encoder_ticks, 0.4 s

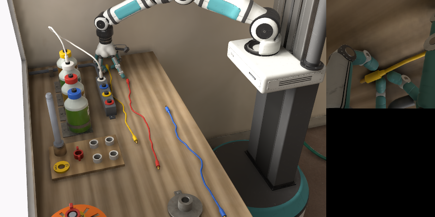R joints 31 64 57 0 59 -39, 662 -364 0, 0 0 -100, 99 13 0, 23, tips 0 -20 132, 112 -36 130, 11 16 132, -11 16 132, -111 -36 131. Torso joints 640. Base. Camera 909 1335 998, -24 -77 -59, -95 30 0
2403,2775,2695,2048,2720,1605,23,0,-20,132,112,-36,130,11,16,132,-11,16,132,-111,-36,131,640,0,0,2048

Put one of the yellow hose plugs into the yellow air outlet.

2403,2777,2693,2048,2722,1605,14,0,-15,132,113,-36,129,9,12,132,-8,12,132,-113,-37,129,640,0,0,2048
